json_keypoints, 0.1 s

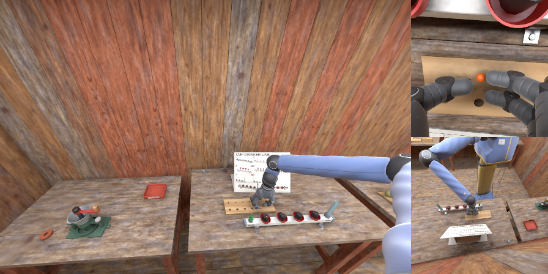R 610 -518 31, -1 0 -100, 18 98 0, 16, tips 0 -20 159, 15 18 160, -15 18 160. Base. Camera 144 -31 883, 85 -20 -50, -23 -97 0
{"arm": {"points": [611.0, -518.0, 150.9, 607.1, -535.7, 30.9, 613.5, -500.3, 30.8], "thumb": [0.0, -20.2, 158.7], "index": [15.2, 18.3, 160.1], "middle": [-15.2, 18.3, 160.1]}, "base": [0.0, 0.0, 0.000]}

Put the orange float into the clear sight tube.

{"arm": {"points": [610.0, -517.8, 141.4, 606.3, -535.4, 21.4, 612.7, -500.1, 21.4], "thumb": [0.0, -20.1, 158.7], "index": [15.2, 18.8, 160.3], "middle": [-15.2, 18.3, 160.6]}}
